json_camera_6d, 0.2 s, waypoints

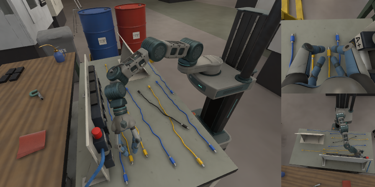R -48 243 600, 23 97 4, -81 17 57, 33, tips 0 -26 157, 26 0 157, 0 26 157, -26 0 157. Base. Camera 632, -6 -76 -65
{"arm": {"position": [-0.048, 0.243, 0.600], "rotation": [-0.546, 0.161, -0.822, -0.805, 0.170, 0.568], "gripper": 0.033, "thumb": [0.000, -0.026, 0.157], "index": [0.026, 0.000, 0.157], "middle": [0.000, 0.026, 0.157], "ring": [-0.026, 0.000, 0.157]}, "base": [0.000, 0.000, 0.000]}

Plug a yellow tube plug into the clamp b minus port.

{"arm": {"position": [-0.047, 0.267, 0.604], "rotation": [-0.507, 0.177, -0.844, -0.821, 0.200, 0.535], "gripper": 0.033, "thumb": [0.000, -0.026, 0.157], "index": [0.026, 0.000, 0.157], "middle": [0.000, 0.026, 0.157], "ring": [-0.026, 0.000, 0.157]}, "base": [0.000, 0.000, 0.000]}
